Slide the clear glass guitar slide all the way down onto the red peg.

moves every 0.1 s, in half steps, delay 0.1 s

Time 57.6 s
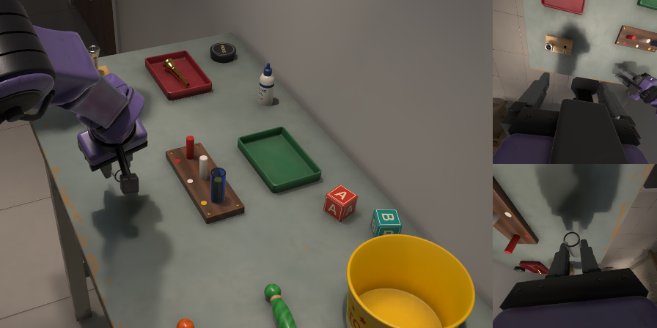C540 R457677463490589545418519445024e451575375 L441622516500600500545500411094e367542485

R523456508482464453500
R527456512482464453500
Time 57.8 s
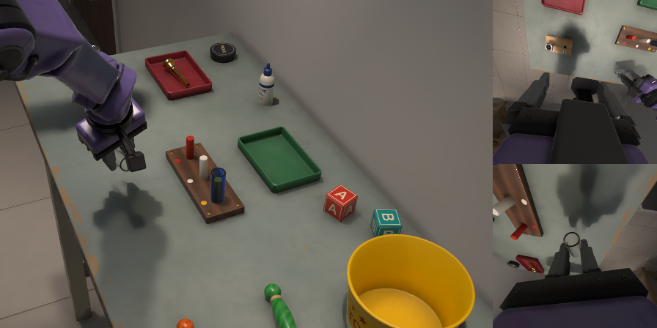C540 R458673464498592539429526435024e446569379 L441622516500600500545500411094e367542485

R529458516482464453500
R534460519482464455500
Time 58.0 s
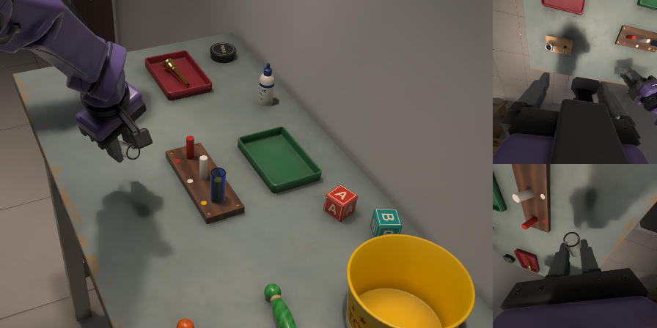C540 R461669465508594534441532426024e441564384 L441622516500600500545500411094e367542485

R536464521482466455500
R538466523482466453500
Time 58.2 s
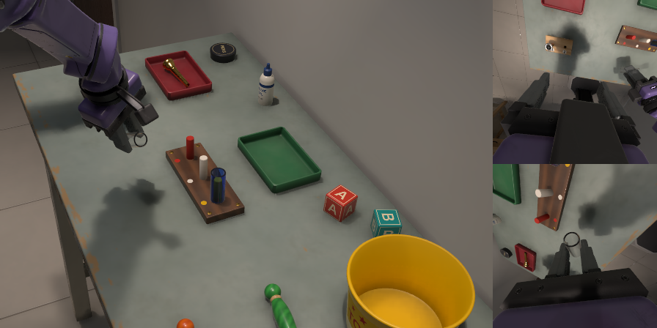C540 R464666467517594530455535418024e436561387 L441622516500600500545500411094e367542485

R540470525484464453500
R540474527484464453500e465500535
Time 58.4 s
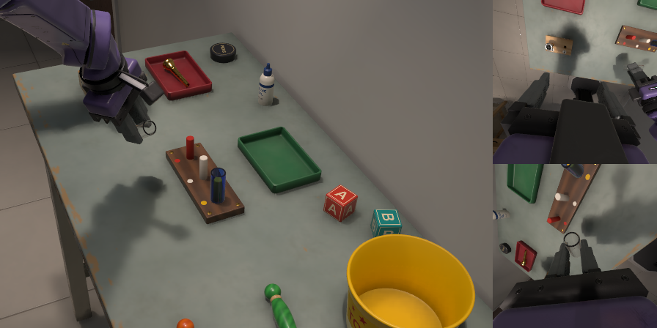C540 R468663469528592527469535412024e432560391 L441622516500600500545500411094e367542485

R544478529484464455500e480510528
R545484531482464455500e490518525
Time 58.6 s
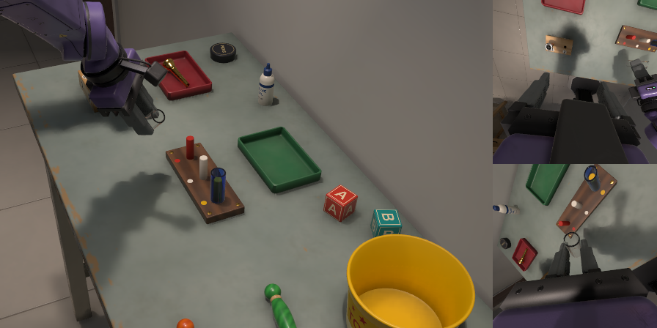C540 R471661471538589526485534407024e428559395 L441622516500600500545500411094e367542485

R547492532482464453500e496526526
R545500535484464453500e502532526
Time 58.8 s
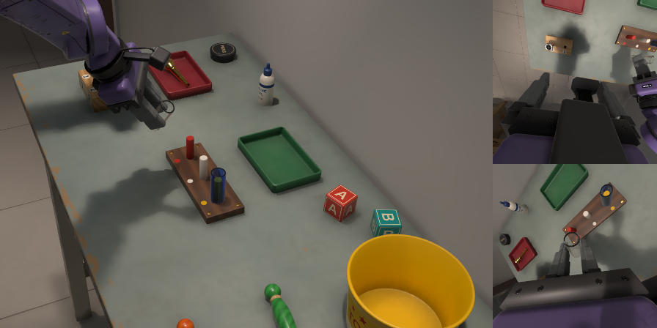C540 R476659474547585526500529404024e427561397 L441622516500600500545500411094e367542485

R541508533484464453500e504536526
R539516531484464455500e508540523
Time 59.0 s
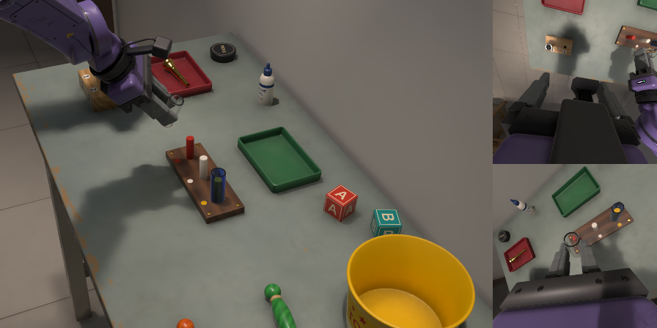C540 R480659477556578527515522404024e427564399 L441622516500600500545500411094e367542485

R532524526485466457500e510542521
R524528518487470461500e511542517
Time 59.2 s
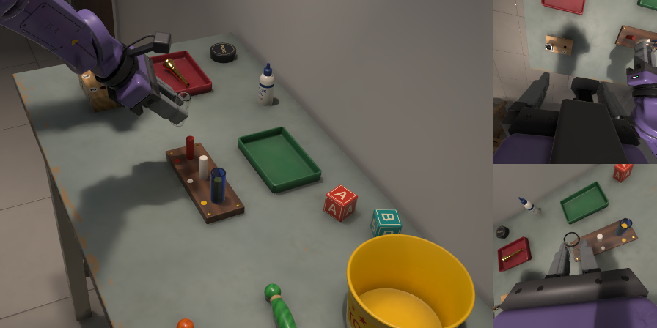C540 R483661480563572529529514405024e428567401 L441622516500600500545500411094e367542485

R515530513491476469500e513538511
R509530507494482478500e513534509
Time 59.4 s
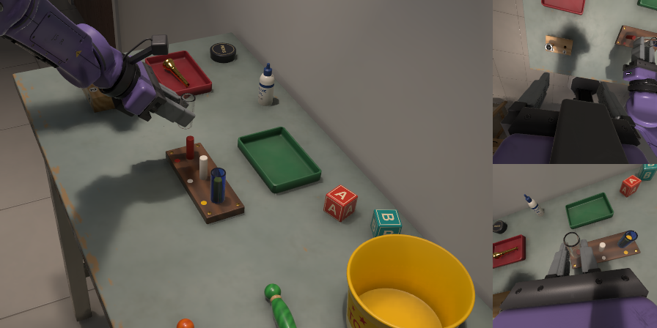C540 R486663481569565533538506408024e429571403 L441623516500600500545500411094e367542485

R504524504497490486500e510526505
hold
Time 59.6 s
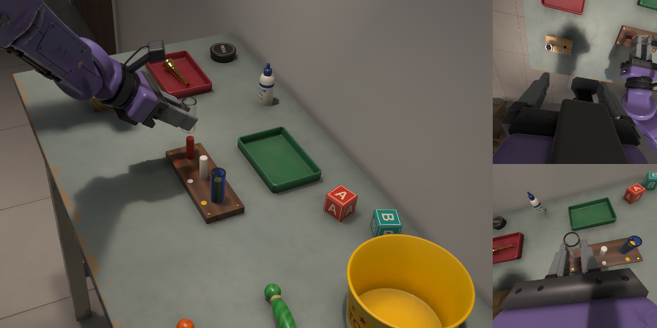C540 R486666482571561535543501410024e430574404 L441622516500600500545500411094e367542485

hold
hold
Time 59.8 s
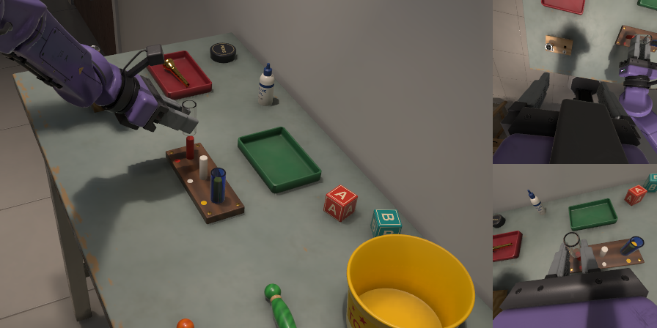C540 R486667482572560536544500410024e431576404 L441622516500600500545500411094e367542485

R498502498
R500506498
R502510500e510510497
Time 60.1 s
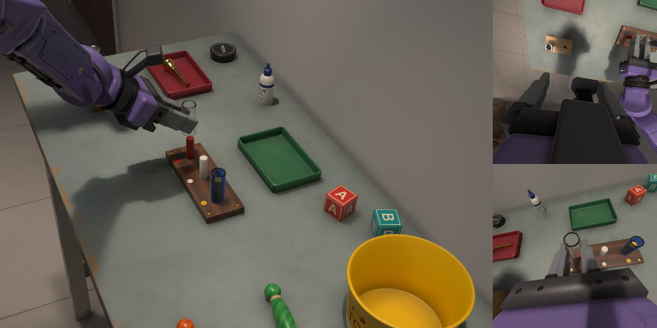C540 R486667482572560536544500410024e431576404 L441622516500600500545500411094e367542485

R502512500e514514495
R502514500e516516495
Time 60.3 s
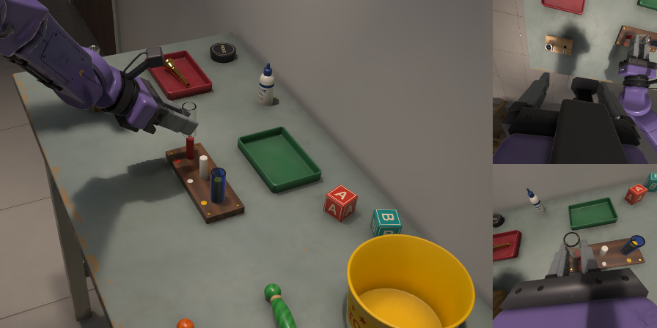C540 R486668482572560536544500410024e432577404 L441622516500600500545500411094e367542485

R502514500e512514495
R500512500e510512497
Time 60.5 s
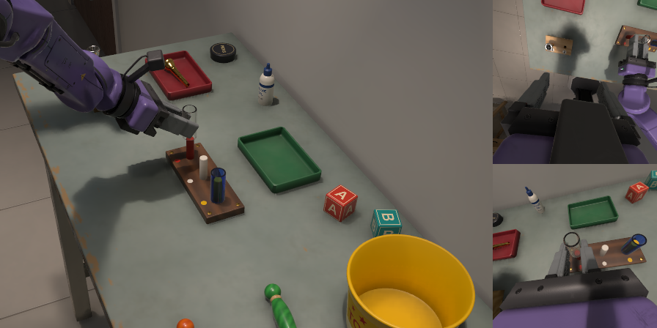C540 R487670482572560535544500410024e433578403 L441622516500600500545500411094e367542485

R498514500e508512497
R498512500e508512497
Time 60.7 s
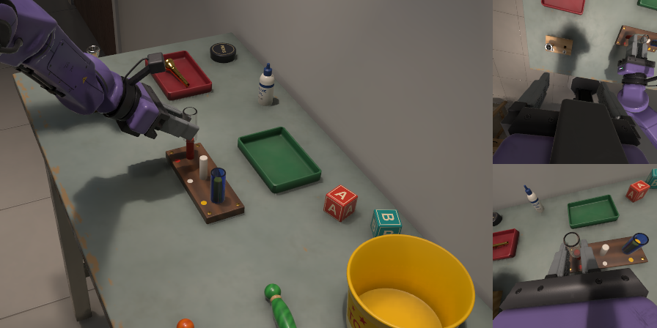C540 R487671482571560535544500410024e434580403 L441622516500600500545500411094e367542485

R500512500e510514497
R500514498e510514497
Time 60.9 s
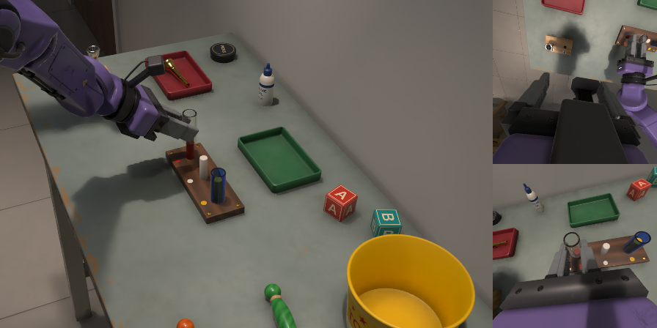C540 R486672482572560536544500410024e435581403 L441622516500600500545500411094e367542485

R500514498e510514497
R500514500e508514497
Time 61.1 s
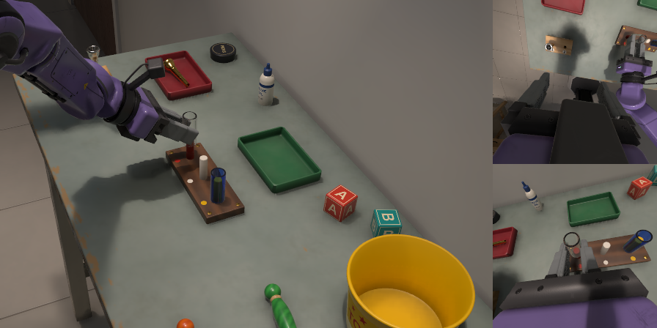C540 R487674482572560535544500410024e436582403 L441622516500600500545500411094e367542485

R500512500e508514497
R500512500e508514497
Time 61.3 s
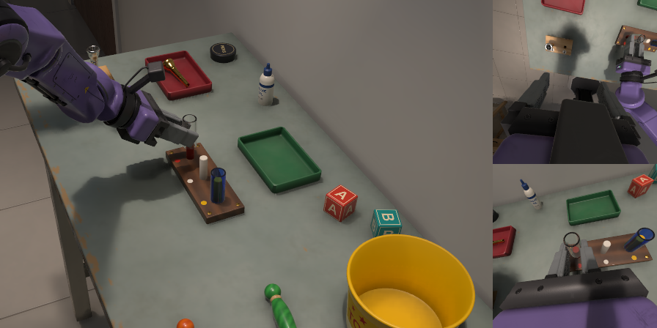C540 R487675482572560535544500410024e436584403 L441622516500600500545500411094e367542485

R500514500e508514495
R500514500e508516497
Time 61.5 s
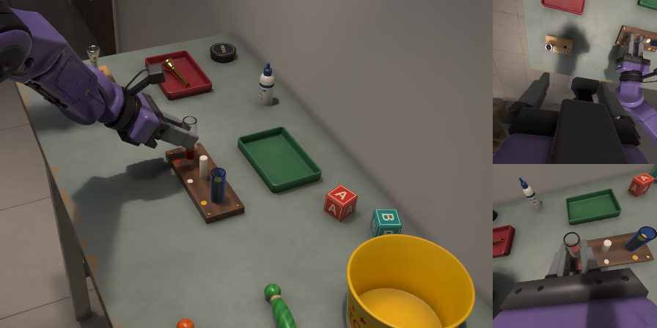C540 R487676482572560535544500410024e437585402 L441622516500600500545500411094e367542485

R500512500e510516495
R500512500e510516495
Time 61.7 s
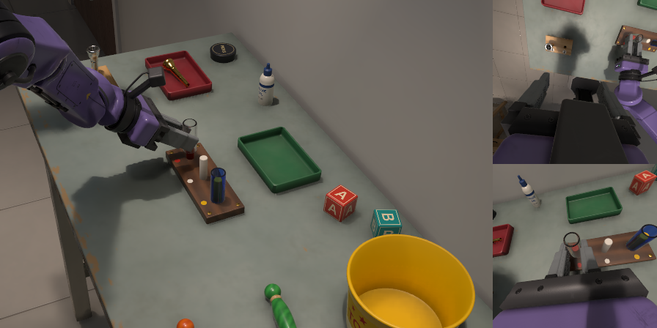C540 R487677482572560536544500410024e438586402 L441622516500600500545500411094e367542485

R500514500e510518495
R500514500500498500500e508516497
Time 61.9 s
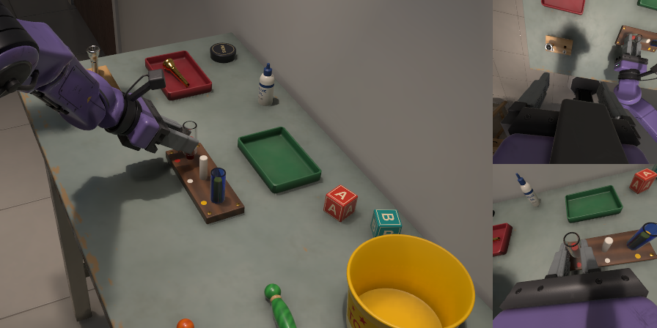C540 R487678482572560535544500410024e439588402 L441622516500600500545500411094e367542485

R498514500e506514498
R500512498e506512498
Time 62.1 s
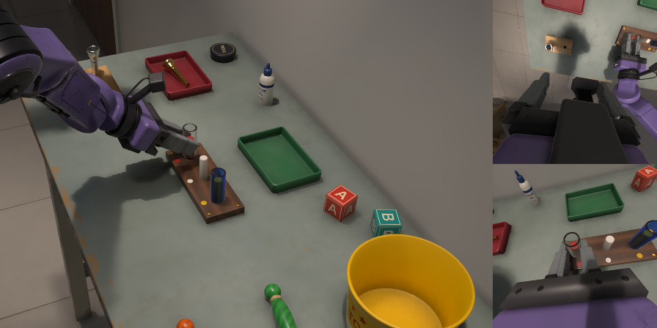C540 R487680482571560536545500411024e439589401 L441622516500600500545500411094e367542485

R500512498e506516500
R500512498e509516493
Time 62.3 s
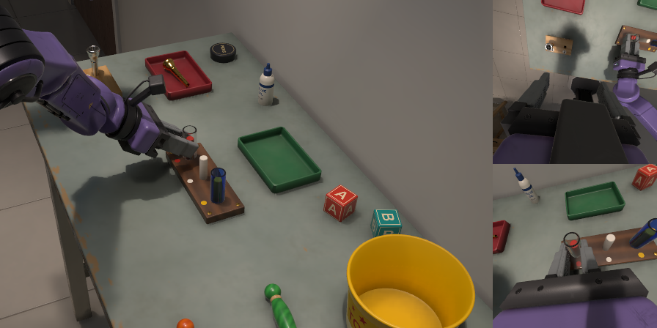C540 R487681482571560536545500411024e440591401 L441622516500600500545500411094e367542485

hold
R500500500e498498502
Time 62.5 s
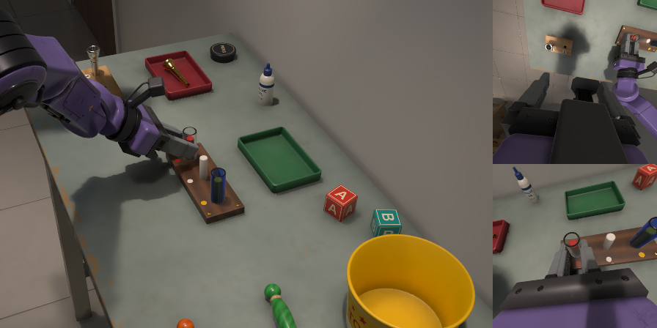C540 R487681482572560536545500411024e441592401 L441622516500600500545500411094e367542485

hold
hold
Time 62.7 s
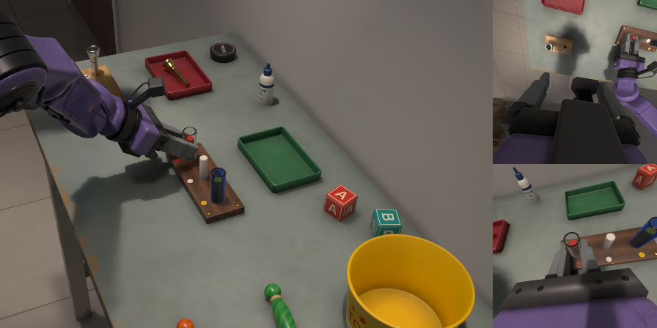C540 R487681482571560536545500411024e441592401 L441622516500600500545500411094e367542485

hold
hold
hold
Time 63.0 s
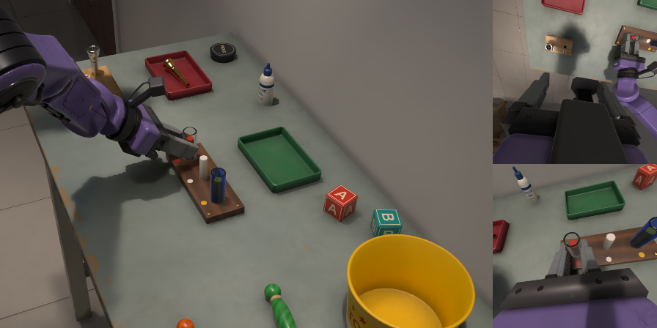C540 R487681482571560536545500411024e440591401 L441622516500600500545500411094e367542485

R500500500500500500522
hold
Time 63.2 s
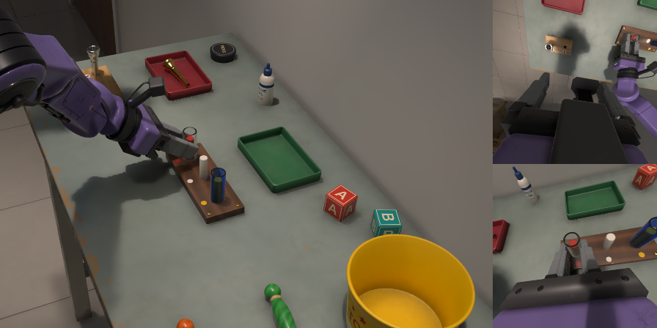C540 R487681482571560536545500411029e440591401 L441622516500600500545500411094e367542485

hold
hold
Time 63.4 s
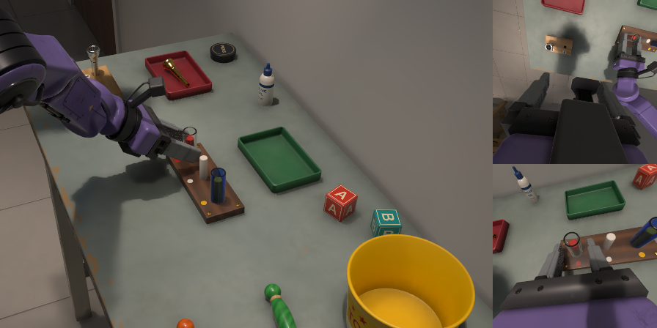C540 R487682482571560536545500411046e440592401 L441622516500600500545500411094e367542485

R498498498
R487490493e509492487
R473476486e516484479
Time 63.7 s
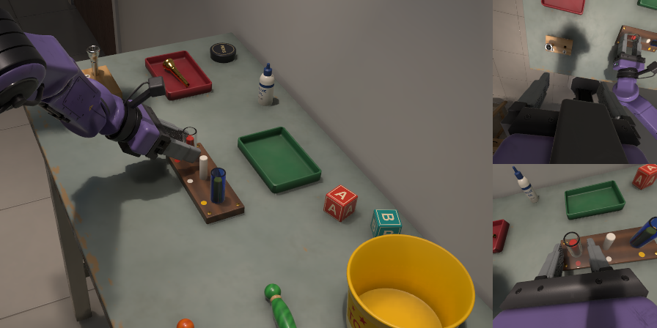C540 R486681482571560536545500411046e440591401 L441622516500600500545500411094e367542485

R454454478e514458473
R443434470e502432474
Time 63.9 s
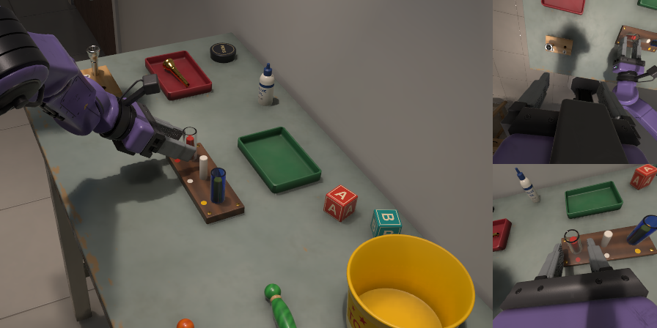C540 R484679481571560536545500411046e442590399 L441623516500600500545500411094e367542485

R439416469e494418472
R443412470e490420471
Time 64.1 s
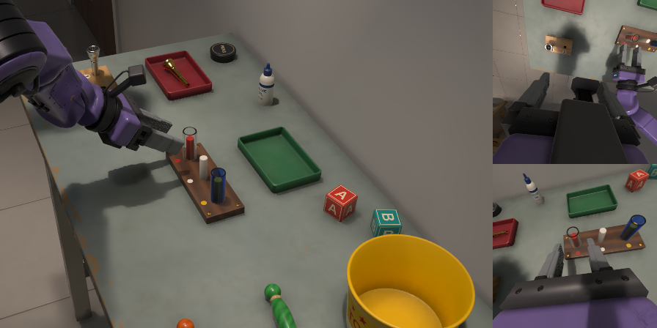C540 R478672478571560536545500411046e442585397 L441622516500600500545500411094e367542485

R456420477e488432473
R469436484e488448479
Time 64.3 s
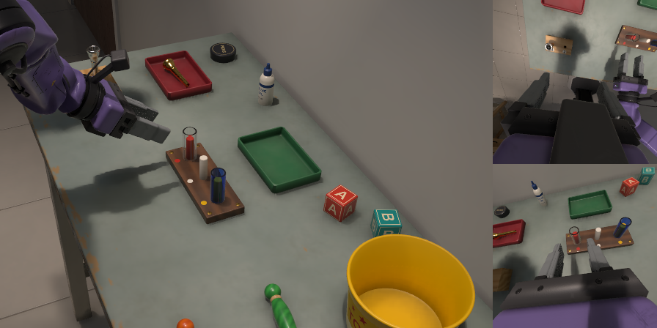C540 R473664475571560536545500411046e441577394 L441622516500600500545500411094e367542485

R483462491e493472489
hold
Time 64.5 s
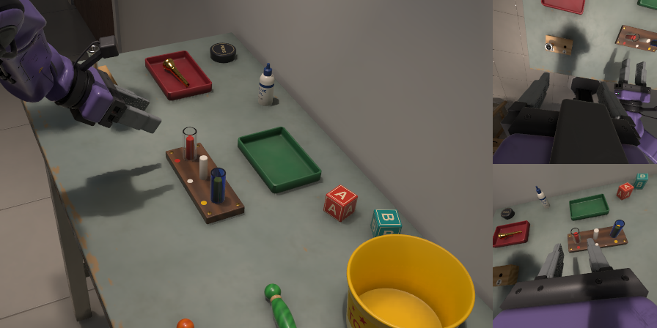C540 R470659474571560536545500411046e440572392 L441622516500600500545500411094e367542485

hold
hold
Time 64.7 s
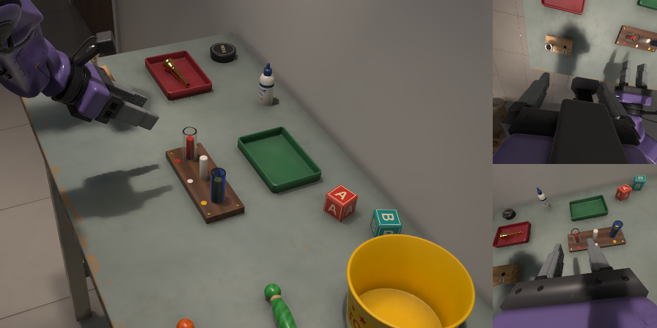C540 R470658474571560536545500411046e440570391 L441622516500600500545500411094e367542485

hold
hold
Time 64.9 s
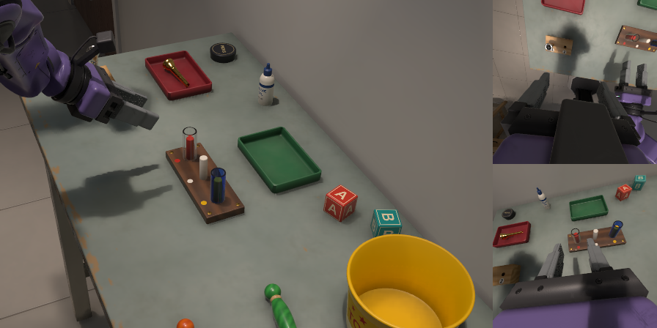C540 R470658474571560536545500411046e440570391 L441622516500600500545500411094e367542485

hold
hold
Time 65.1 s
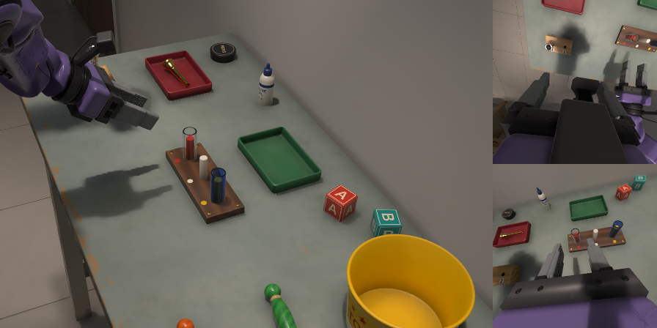C540 R470658474571560536545500411046e440570391 L441622516500600500545500411094e367542485

hold
hold
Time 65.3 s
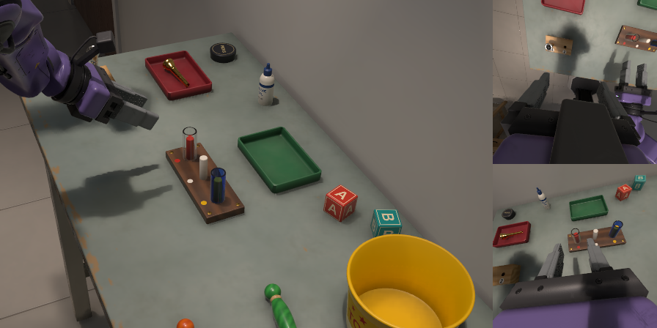C540 R470658474571560536545500411046e440570391 L441622516500600500545500411094e367542485

done
